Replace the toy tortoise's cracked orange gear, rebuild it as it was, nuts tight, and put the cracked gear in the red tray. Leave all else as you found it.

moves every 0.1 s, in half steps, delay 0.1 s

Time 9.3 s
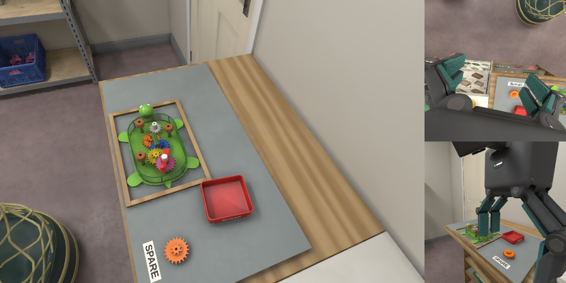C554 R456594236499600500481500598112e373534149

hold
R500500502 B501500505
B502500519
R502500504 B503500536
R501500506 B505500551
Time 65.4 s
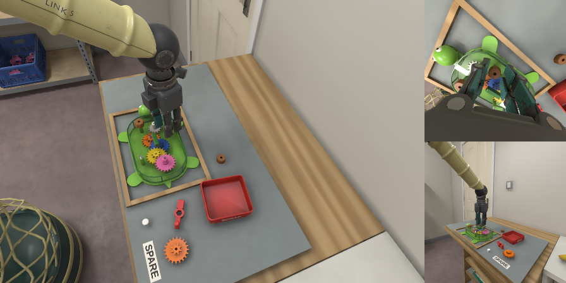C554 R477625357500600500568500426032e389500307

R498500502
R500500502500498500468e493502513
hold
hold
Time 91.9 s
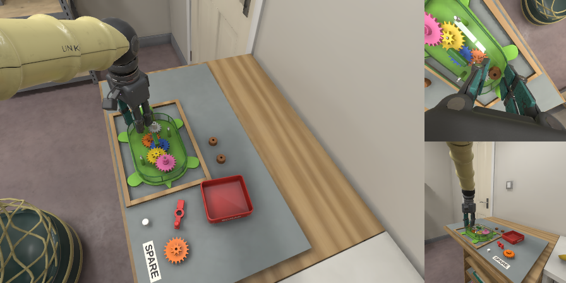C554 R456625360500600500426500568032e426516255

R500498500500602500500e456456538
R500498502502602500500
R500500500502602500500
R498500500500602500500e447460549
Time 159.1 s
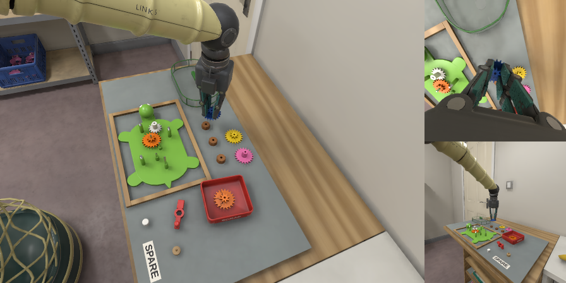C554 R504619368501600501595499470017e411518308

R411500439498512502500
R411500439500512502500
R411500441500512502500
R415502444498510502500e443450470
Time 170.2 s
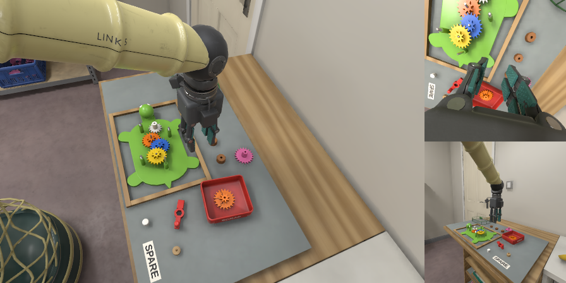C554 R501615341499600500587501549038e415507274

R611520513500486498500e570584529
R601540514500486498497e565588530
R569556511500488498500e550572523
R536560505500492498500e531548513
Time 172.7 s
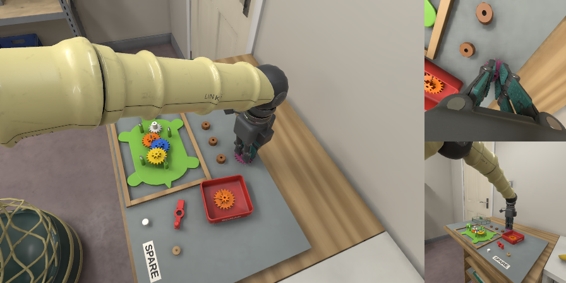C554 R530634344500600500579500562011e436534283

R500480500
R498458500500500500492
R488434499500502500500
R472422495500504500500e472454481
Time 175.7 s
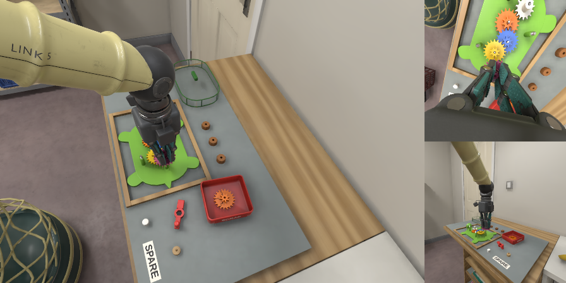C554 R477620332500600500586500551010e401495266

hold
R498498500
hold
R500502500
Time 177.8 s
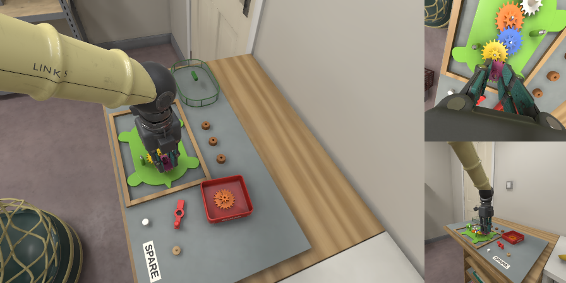C554 R477627332500600500586500550023e405497267

R499450506
R504452539500502500500
R511468575500504500500e504510547
R518486606498506502500e515526572
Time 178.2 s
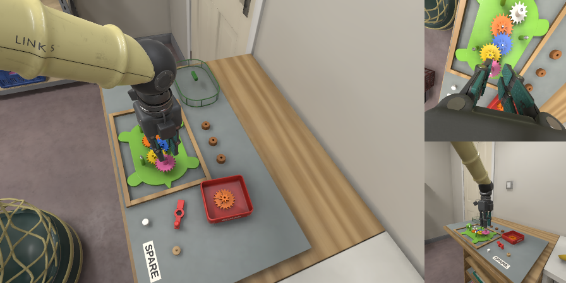C554 R478619335500600501587499550023e402495268

R521496619498506502503e520536588
R520500625500506500500e519540592
R520500625e517542590
R520502625502504498500e515548590
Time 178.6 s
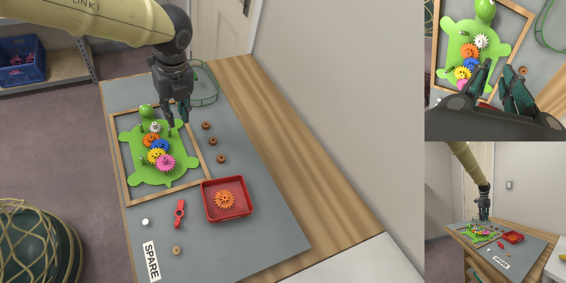C554 R483617363499600499589501546026e406502286

R520502623502506498500e516554588
R520500625502506500500e516562588
R520500625500506498503e515570590
R520502625500506498500
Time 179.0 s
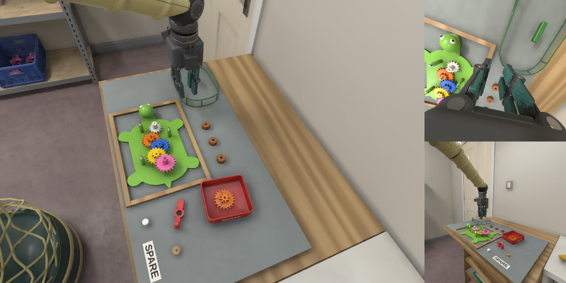C554 R487617390499600499591501542027e409514306

R519506618502506498500
R517520594502504498500
R512534565502504498500
R507526533
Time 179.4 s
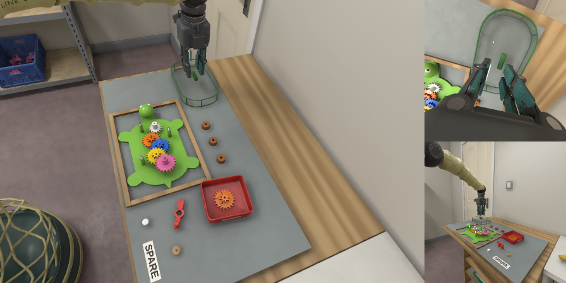C554 R491620413500600499592501539029e412532324

R501510510
hold
R500498498500500500500
hold
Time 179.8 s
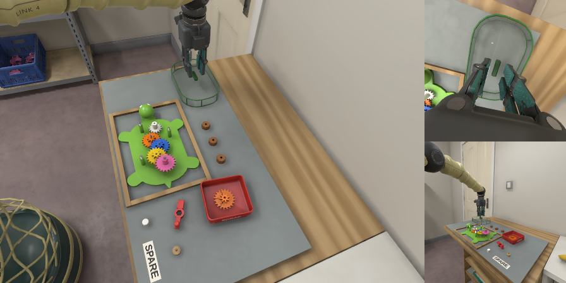C554 R491622415500600500592500538029e413537328

hold
hold
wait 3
R500500498
hold
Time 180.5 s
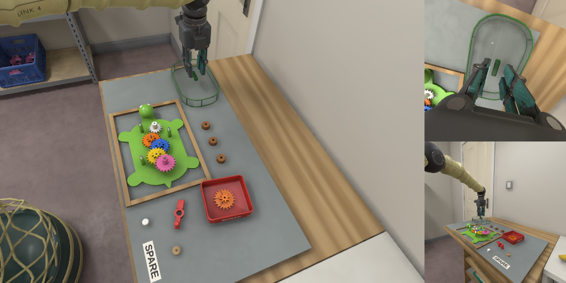C554 R492622415500600500592500538029e413537328

hold
hold
R500518500
R500534498
R500530500
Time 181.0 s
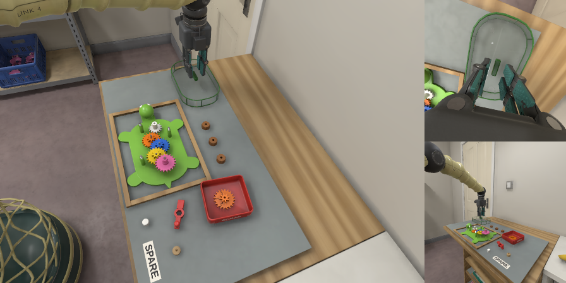C554 R492623415500600500592500538029e413537328

R500514500
hold
hold
R500500500500500500471
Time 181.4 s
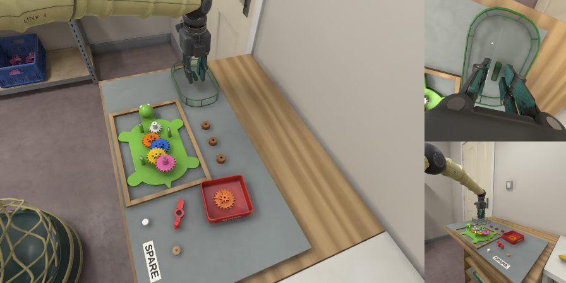C554 R492628415500600500592500538029e414539328

hold
hold
hold
hold
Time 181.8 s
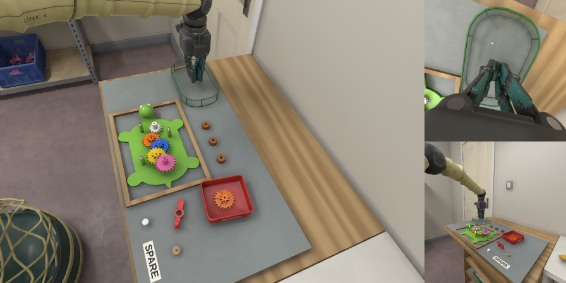C554 R492628415500600500592500538012e414539328

hold
R500480500
R500458498
R495432487
R491422473
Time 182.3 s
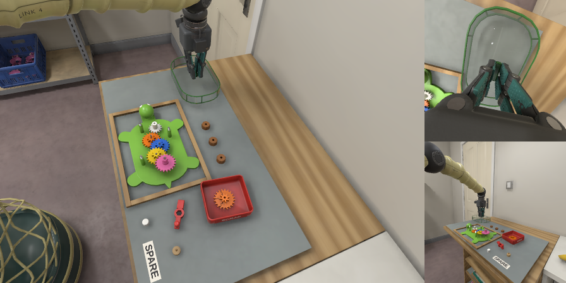C554 R492622414500600500592500538012e413537328

R481428444e483426446
R472446417
R467466400
R466484396
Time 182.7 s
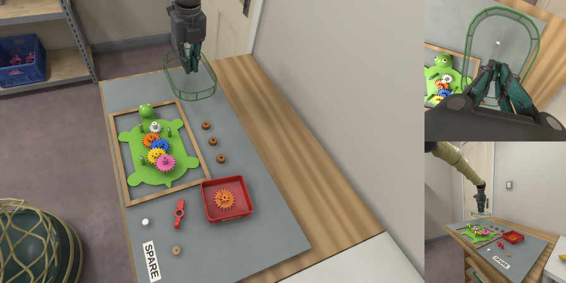C554 R488610403500600500592500538012e409522317

R466496396
R466498394
R466498394500502502500e476444419
R466498394e478448419
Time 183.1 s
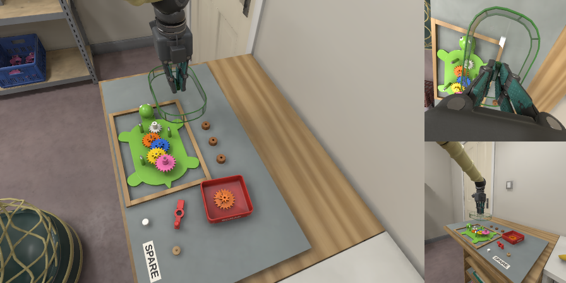C554 R480608378500600500593500538012e402505300

R466500394e473452421
R466502396e473458425
R467514402e476468433
R474530417e487480448
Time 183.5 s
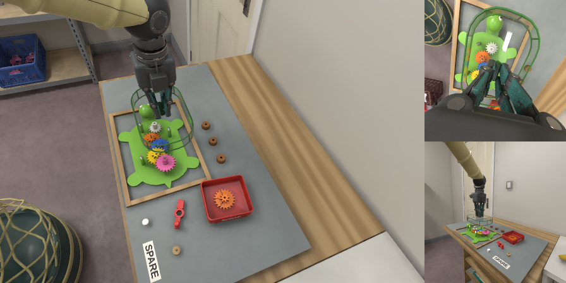C554 R473608355500600501593500537012e396494283

R485548450e504498478
R495556485e516512506
R500538502498500500500e513512513
R500512502
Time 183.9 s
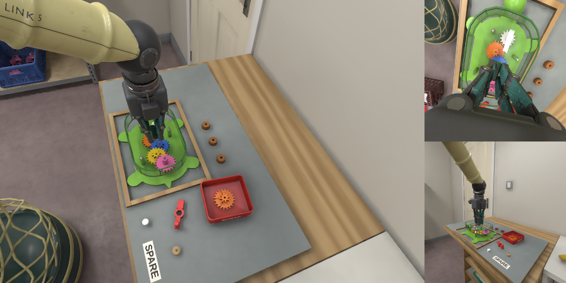C554 R470619346499600500593501537012e396493277

hold
hold
hold
hold
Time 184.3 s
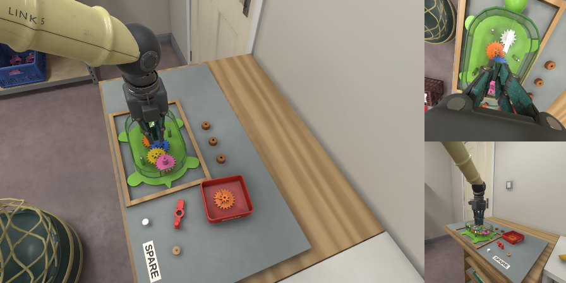C554 R470619346500600500593500537012e397494277

hold
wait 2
R498498502
hold
hold
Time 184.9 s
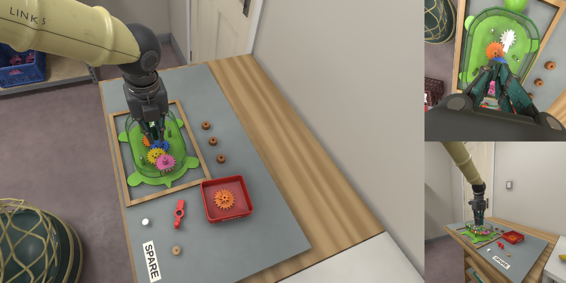C554 R470619346500600500593500537012e397494277

hold
hold
R500498500
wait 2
R500504498
R500508498
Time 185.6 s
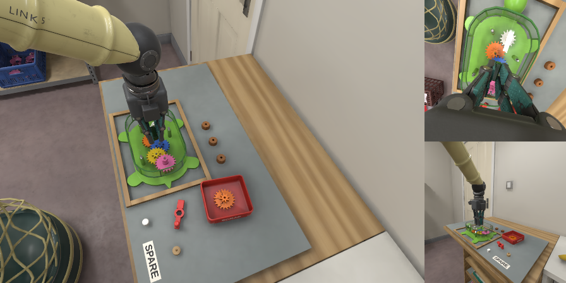C554 R470619346500600500593500537012e396494277

R500510498
R500512500
R500512500
R500512500
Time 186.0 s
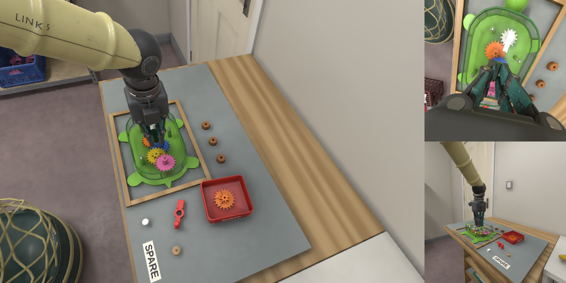C554 R470621346500600500593500537012e397494278

R498512500
R498512500
R500512500
R500510500
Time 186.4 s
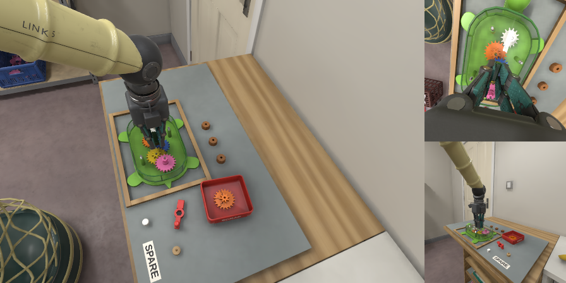C554 R470624346500600500593500537012e398495279

R500506500
hold
hold
R498500500500502500510
hold
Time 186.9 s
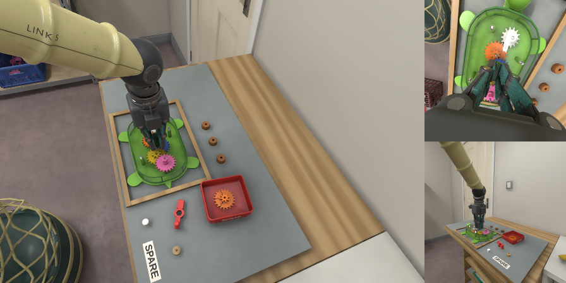C554 R470625346500600500593500537012e399496280

hold
hold
R500492502
R500476502
